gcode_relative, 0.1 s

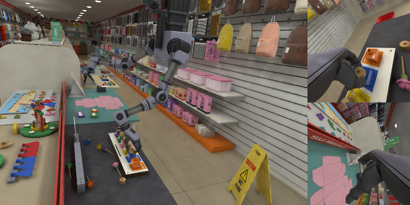R 542 -698 329, -35 -46 -82, 62 -77 16, 96, tips 15 -12 123, 26 105 124, 5 106 125, -16 106 122, -40 102 103. L 390 373 92, 2 0 -100, 77 -64 1, 38, tips 15 -20 124, 23 -74 125, 5 -73 125, -11 -40 66, -27 -38 59. Base. Camera 735 1451 745, -38 -88 -28, -92 37 8

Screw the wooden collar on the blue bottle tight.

T2 G91 G1 X-1.3 Y0.7 Z0.4 A0.0 B0.5 C9.5 S37.9
